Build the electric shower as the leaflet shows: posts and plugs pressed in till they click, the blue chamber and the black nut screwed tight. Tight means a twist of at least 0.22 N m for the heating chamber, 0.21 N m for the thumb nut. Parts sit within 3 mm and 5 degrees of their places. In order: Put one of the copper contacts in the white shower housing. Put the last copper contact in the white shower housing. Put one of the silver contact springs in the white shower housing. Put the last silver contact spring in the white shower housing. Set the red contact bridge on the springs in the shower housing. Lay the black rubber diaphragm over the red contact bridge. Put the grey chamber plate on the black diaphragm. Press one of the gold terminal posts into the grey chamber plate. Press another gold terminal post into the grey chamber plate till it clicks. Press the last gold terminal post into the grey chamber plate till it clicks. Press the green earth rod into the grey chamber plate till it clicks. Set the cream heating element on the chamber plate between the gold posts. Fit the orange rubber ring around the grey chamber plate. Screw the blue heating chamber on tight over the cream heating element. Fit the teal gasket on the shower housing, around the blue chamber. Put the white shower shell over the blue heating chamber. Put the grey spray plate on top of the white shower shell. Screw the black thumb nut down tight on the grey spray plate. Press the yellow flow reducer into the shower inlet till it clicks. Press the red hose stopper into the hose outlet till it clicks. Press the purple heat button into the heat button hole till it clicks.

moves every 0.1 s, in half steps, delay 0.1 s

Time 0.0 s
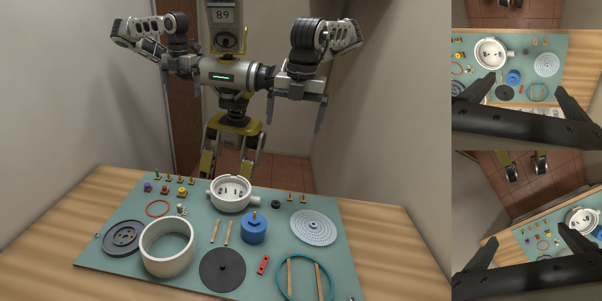C533 R462570451500600500592500460110e404526493 L544570387500600500592500460110e589523443

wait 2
L500500500498498500500
L502498498498496500500
L504498497496494501500
L503496495494490501500
L505496493492488501500
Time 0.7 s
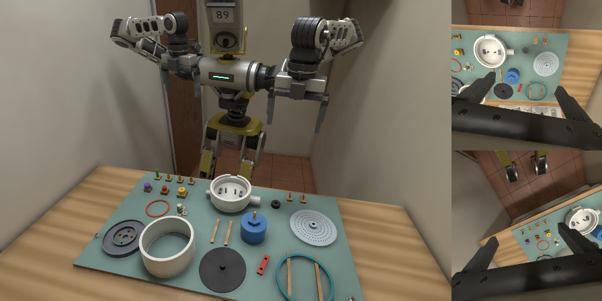C533 R462570451500600500592500460110e404526493 L544569386500600498593499463110e589523443

L507494493490486503500e515506506
L507494493488484504500e519510507
L509492491486480504500e517508510
L509490489487478506500e518506512
L509488489485476506500e520506511
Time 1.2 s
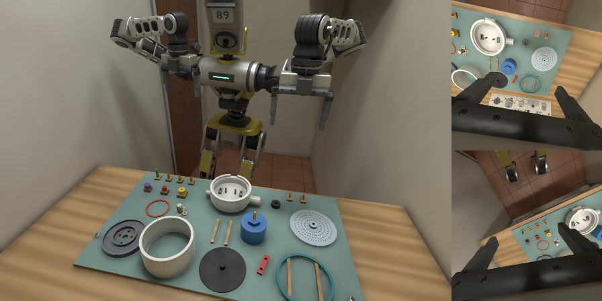C533 R462570451500600500592500460110e404526493 L546568384498599487598499478110e593524445

L508488487483474508500e522508513
L506484487479472511500e524512515
L506482487480470513500e526514517
L506478487478470517500e526514517
L506476485476468519500e528516516
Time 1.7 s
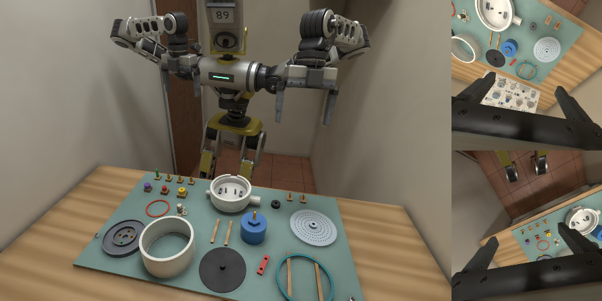C533 R462570451500600500592500460110e404526493 L548563381494595469600508503110e599526449

L504474485475466522500e528520516
L502470486473466526500
L502464486472466530500
L500458486470468534500
L498454488469470541500
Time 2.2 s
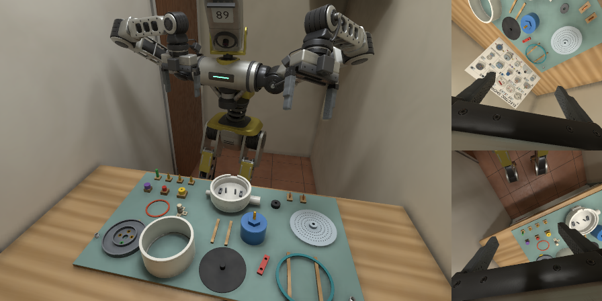C533 R462570451500600500592500460110e404526493 L549554377485580441588538530110e608533455

L498446488466470545500
L497436490462474550500
L495428491457480552500e533554518
L497428490452492545500e530558516
L497436490447502529500e524558511
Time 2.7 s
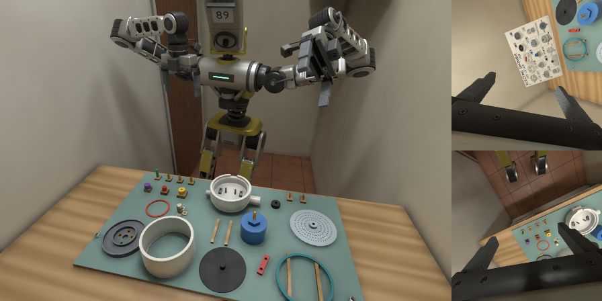C533 R462570451500600500592500460110e404526493 L548539374473547416558578525110e615543458

L494450489446512507500e517556506
L490468487450516489500e510552499
L484486486452516474500e505546493
L478502487457516465500e503540492
L470516490460516461500e500540486
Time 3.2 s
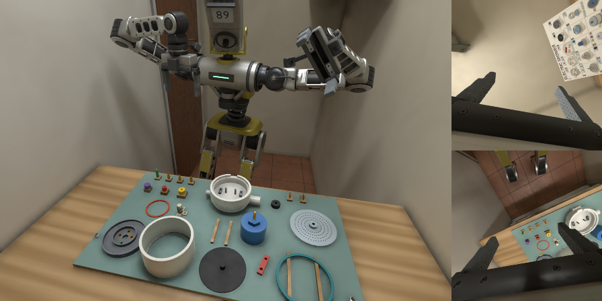C533 R462569451500600500592500460110e404526493 L546529371461508408561577481110e619557459

L464530491466516460500e496538486
L456544492470518460500e494534483
Re500500500 L450558491476518457500e491530481
L447568493478518459500e487526478
L437576496480520454500e488526473
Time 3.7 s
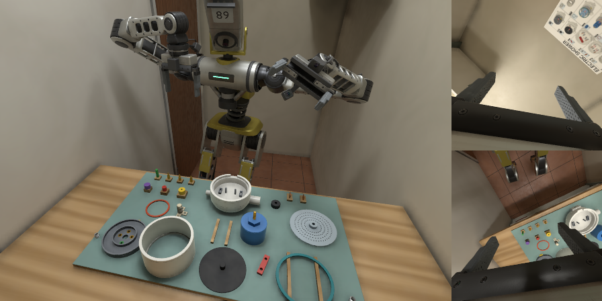C533 R462570451500600500592500460110e404526493 L534541369447499415579537450110e617567454

L433588499482520454500e486524474
L434582507480520456500e485520476
L429582514480524456500e482520474
L426580520478526457500e480516472
L427580526474528459500e480508474
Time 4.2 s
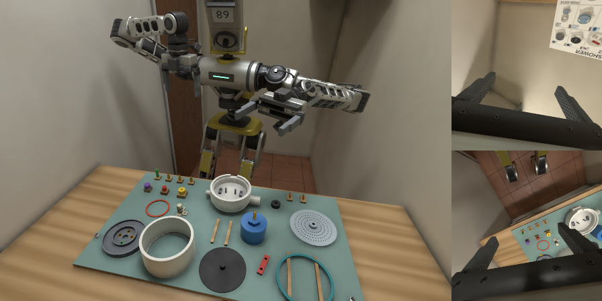C533 R462570451500600500592500460110e404526493 L515563371432509427572493431110e612573447

L426578532472530459500e478506473
L425574540470532460500e478506473
L424568549469534464500e478502473
L422560561467536468500e476494471
L417550574466538472500e471492468
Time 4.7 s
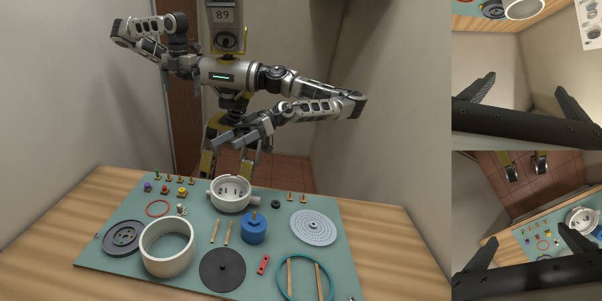C533 R462570451500600500592500460110e404526493 L497581381419517444544455423110e608574441

L413540590467544478500e467490466
L414530611468548484500e465486466
L417522630468554490500e461478465
L427522647471558492500e459470465
L446524653472558490500e461466469
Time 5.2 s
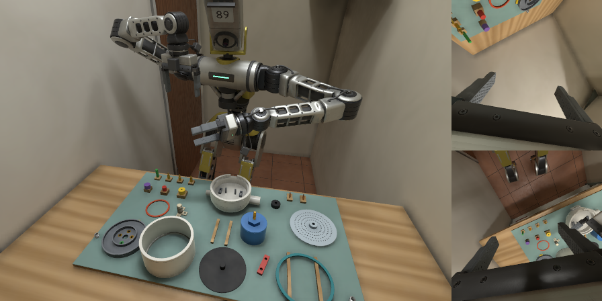C533 R462570451500600500592500460110e404526493 L474589409404518478502427432110e599571432

Re500500500 L466528652474558489500e462464475
L485532645474558487500
L504538635470558484500
L520538620462560485500
L537540606454564486500e479460493
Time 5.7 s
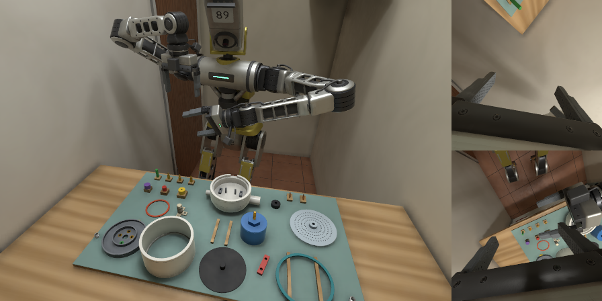C533 R462570451500600500592500460110e404526493 L470599451409532527461414469110e587558425

L552544588446566487500e484460498
L563548566438570490500e486456502
L570544541434572493500e491456505
L571542519434572493500
L570536499437568494500
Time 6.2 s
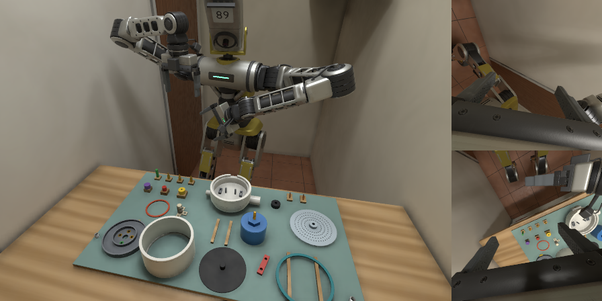C533 R462569451500600500592500460110e404526493 L486610466440562550457422546110e585548426

L566532483441564496500
L560526470445560495500
L557520462449556493500
L553514457452552490500
L550508453458548490500
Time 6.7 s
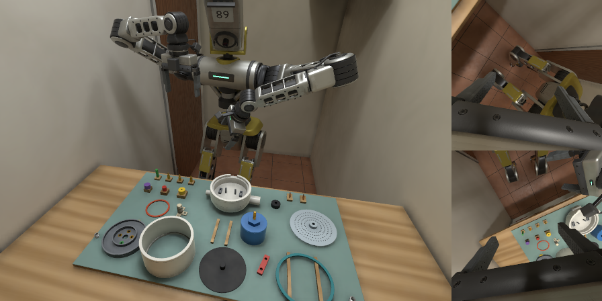C533 R462570451500600500592500460110e404526493 L503617458469588537493459591110e586542429

L546504451462544489500
L542502452466540488500
L537498457468536488500
L533494459472530488500
L529494462476526487500
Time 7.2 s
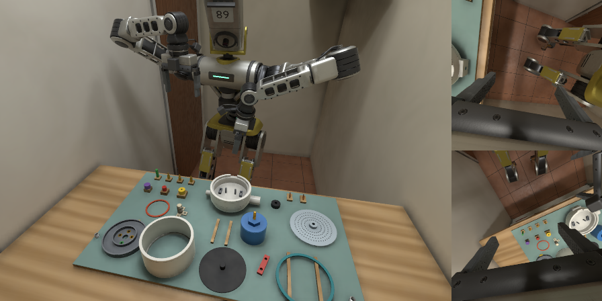C533 R462570451500600500592500460110e404526493 L513617447487598517522486597110e587538431

L525494464480522489500
L522492471485518490500
L517492476487514492500
L514494482489510493500
L510496486493508495500
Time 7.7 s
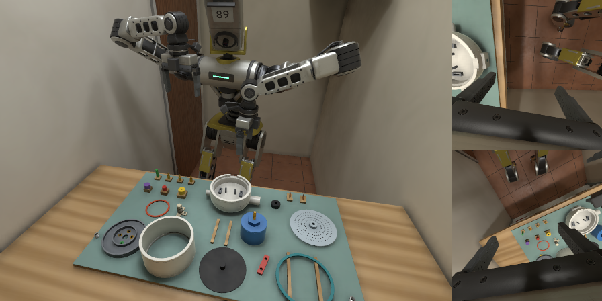C533 R462570451500600500592500460110e404526493 L519616439498600503538498593110e588536433

L505498493495504497500
L501498496
hold
L500500500
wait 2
B500500503
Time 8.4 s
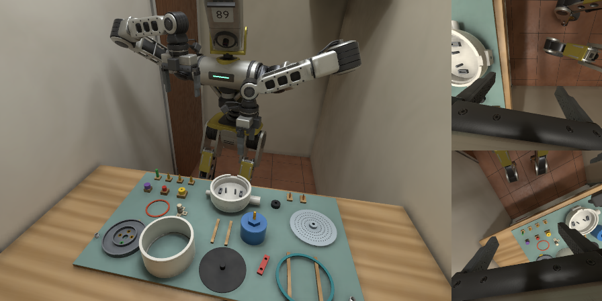C533 R462570451500600500592500460110e404526493 L520615438500600500540500592110e588535433

B500500510
B500500518
B500500526
B500500534
B500500542
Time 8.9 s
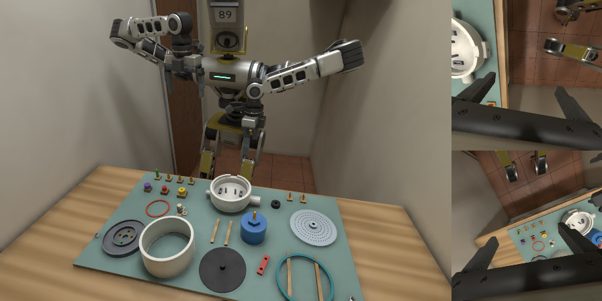C533 R467570449500600500594500465110e406526488 L525615439500600500534500594110e592535437

R502500500 L502500500 B500500548
B500500554
B500500560
B500500566
B500500571
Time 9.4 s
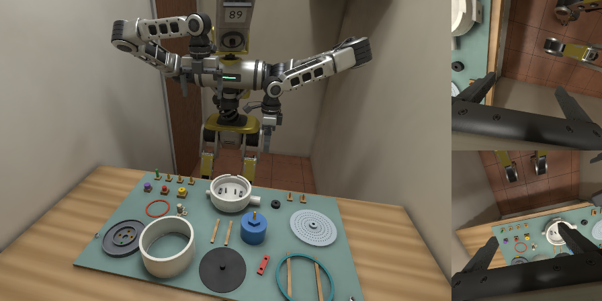C533 R482570442500600500599500485110e414526470 L542615444500600500515500599110e607535454

B500500575
B500500578
B500500581
R502500501 B500500583
B500500585
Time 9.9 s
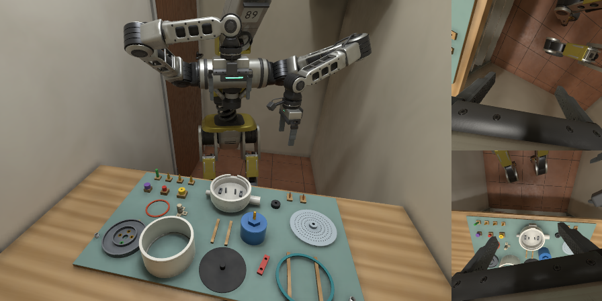C533 R509570439500600500599500516110e438526442 L565615459500600500483500599110e624535493

L501500503 B500500585
B500500585
L500500500 B500500584
B500500582
B500500579
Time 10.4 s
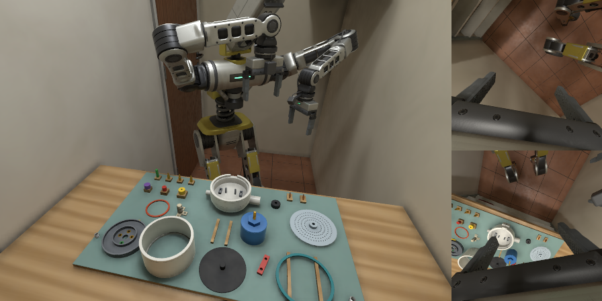C533 R533570444500600500590500543110e461526428 L581615479500600500456500590110e629535524

B500500576
B500500573
B500500568
R499500498 B500500563
B500500557
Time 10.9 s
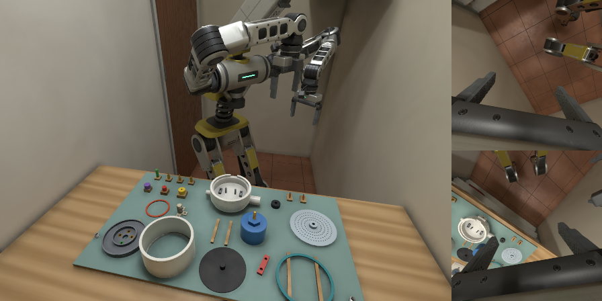C533 R554570454500600500575500566110e490526419 L591615501500600500434500575110e624535557

B500500551
B500500544
L499500498 B500500537
B500500530
B500500522
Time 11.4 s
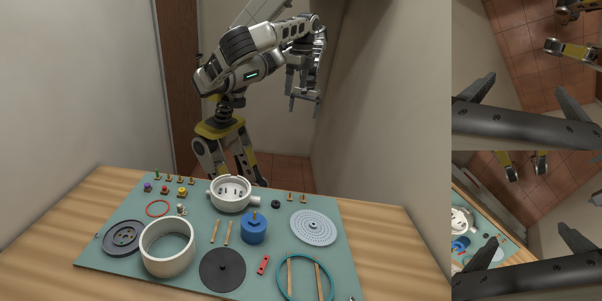C533 R565570463500600500563500578110e509526418 L593615515500600500422500563110e616535578

B500500514
R499500498
B501500497
B504500488
B507500479
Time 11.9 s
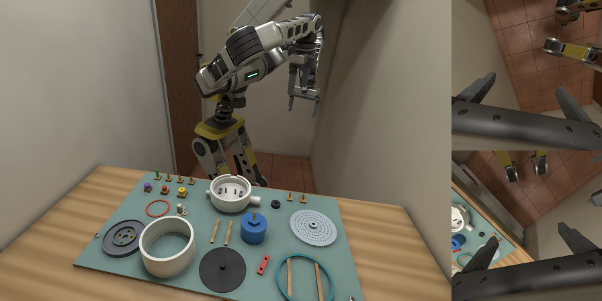C533 R567570464500600500561500579110e513526418 L594615517500600500420500561110e614535582

L501500497 B510500470
R499500498 B513499461
L499500498500502500500 B516499453
B518499446
B520499439
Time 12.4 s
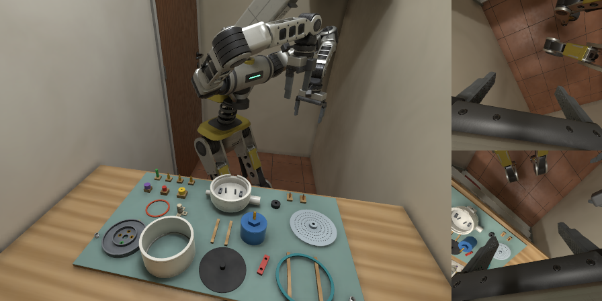C533 R562570450500600500573500569110e501526413 L597615498500600500432500573110e628535558

B522499433
R499500498 L499500498 B523499428
L500500497 B525498424
B526498420
B527498418
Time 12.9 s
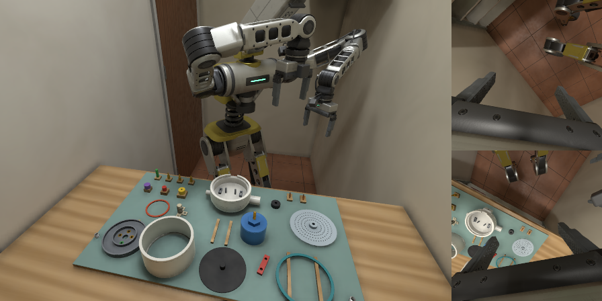C533 R551570431500600500587500550110e485526409 L597615469500600500451500587110e640535525

B527498417
R499500502 B527498417
B527498417
B526498419
B525498423
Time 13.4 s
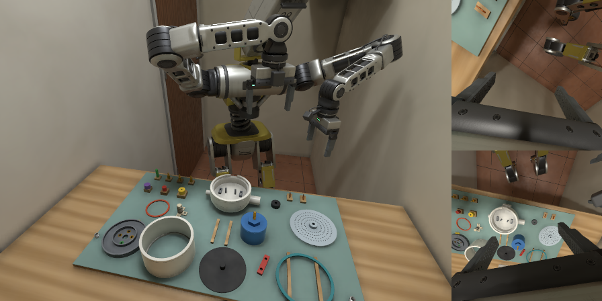C533 R528570410500600500598500518110e457526412 L584615431500600500483500599110e643535464

B524498427
B522498432
B520499437
B518499444
B516499451
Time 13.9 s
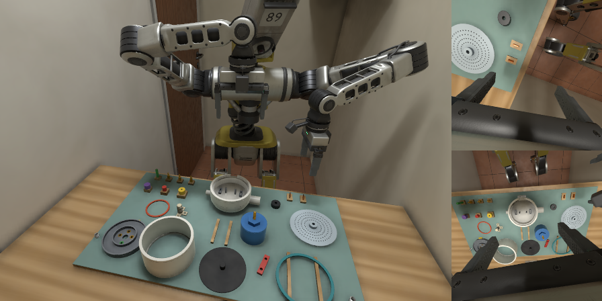C533 R509570401500600500600500495110e442526418 L568615408500600500506500600110e634535431

B514500459
B511500468
R502500500 L502500502 B508500477
R502500500 B504500486
R502500500 L502500502
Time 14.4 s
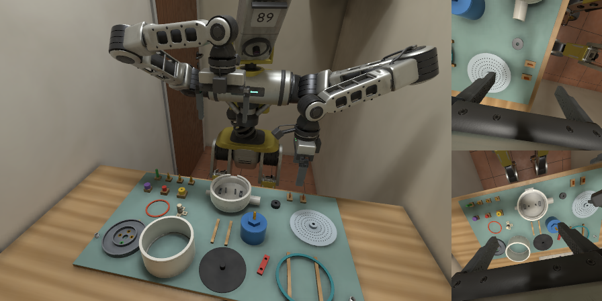C533 R498570397500600500598500483110e432526424 L558615397500600500518500598110e625535409

hold
hold
hold
R498502498500500500495 L500502500500500500481
R486510495500504500500 L500512502e503516492
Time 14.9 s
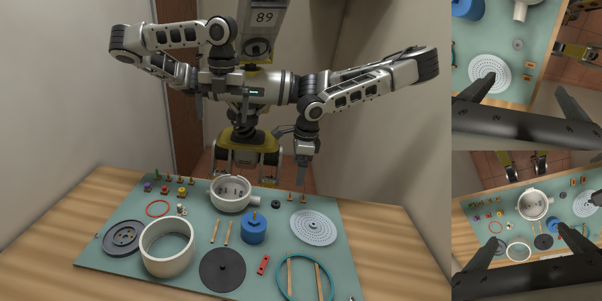C533 R498570397500600500598500482109e432526424 L558615398500600500518500598107e625535409

R471522487500510500489 L500526504500500500460e504532484
R450538479500516500500 L500546504500500500460e504548478
R435550471500522500488 L499560506500502500473e503562474
R425556468500526500500 L501566508e502566476
R421558466500528500488 L501564508e502554482
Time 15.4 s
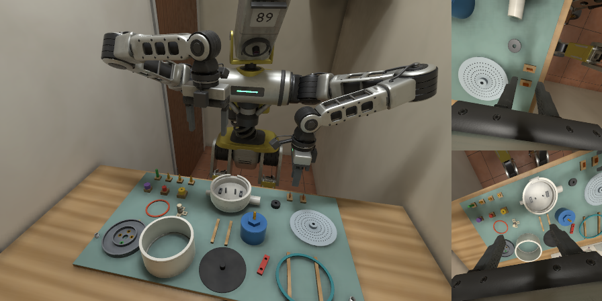C533 R487579392500600500595500469082e425531426 L558626399500600500519500598034e625545404

R421560466500526500500 L499550506
R421560466500526500488 L500532504
R419560466500528500500 L500514502
R419560466500528500488
R419560466500526502500e472528519
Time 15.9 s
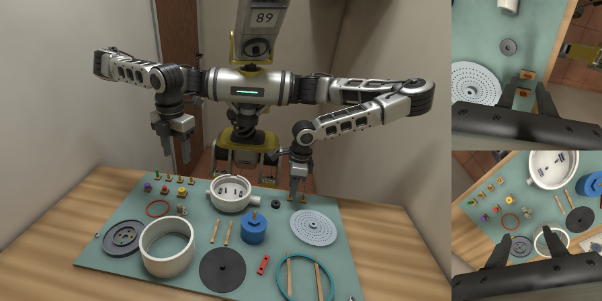C533 R465595383501600501584500446046e413542431 L558636400500600500519500598034e625553401

R421560464500526502488 L500500500
R421560464498528502500
R419560466498528500497
R419560466500526500500
R419560466500526500500
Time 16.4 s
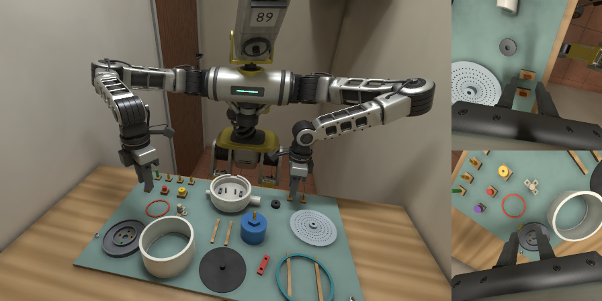C533 R442613373501600501566500425031e406552435 L558636400500600500519500598034e625553401

R421560464498526502500
R421560466500528502500
R419560466500528500500
R421558466498526500500
R425556466498524502500
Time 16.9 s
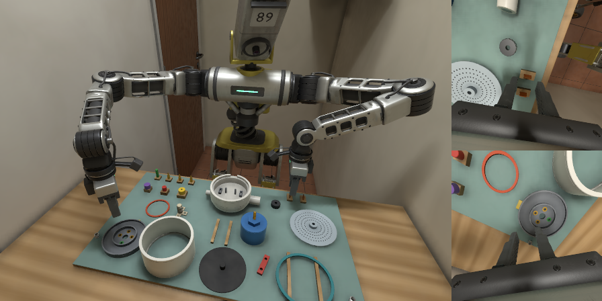C533 R420629364500600500546500411031e407560433 L558636400500600500519500598034e625553401

R433550469500522502500
R450540475500518500500
R466526482498512500500
R485512490498506500500
hold
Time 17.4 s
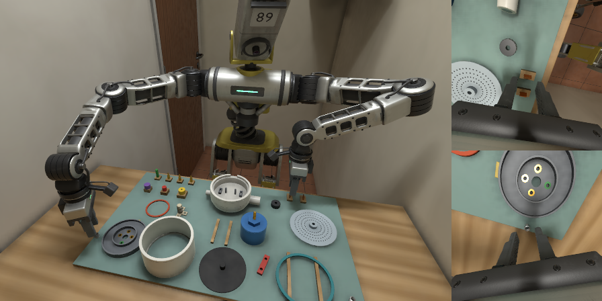C533 R408638358500600500533500406031e410566428 L558636400500600500519500598034e625553401

R500500500
hold
R500500500 L500502500500500500494
L500514500
L502526500e500524496
